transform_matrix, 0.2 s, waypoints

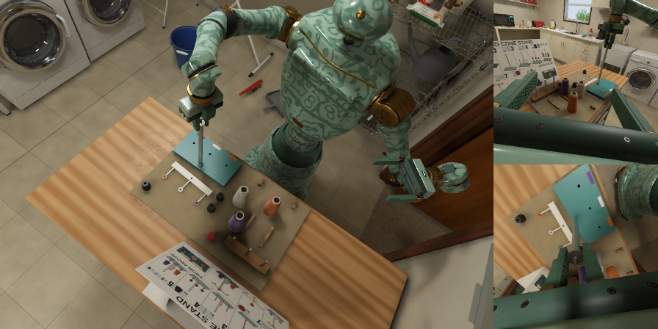R 596 -109 290, 0 0 -100, -99 10 0, 21. L 324 368 318, 76 -65 -7, -65 -75 -11, 110. Base. Camera 919 268 994, -42 -24 -88, -71 69 15
right matrix: -0.104 -0.995 -0.002 0.596 -0.995 0.104 -0.001 -0.109 0.001 0.002 -1.000 0.290; gripper: 0.021
left matrix: -0.019 -0.649 0.760 0.324 -0.130 -0.753 -0.646 0.368 0.991 -0.111 -0.070 0.318; gripper: 0.110
base: 0.000 0.000 0.000

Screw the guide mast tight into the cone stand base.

right matrix: -0.573 -0.819 -0.002 0.596 -0.819 0.573 0.000 -0.109 0.001 0.002 -1.000 0.290; gripper: 0.011
left matrix: -0.020 -0.649 0.761 0.324 -0.130 -0.753 -0.645 0.369 0.991 -0.112 -0.070 0.318
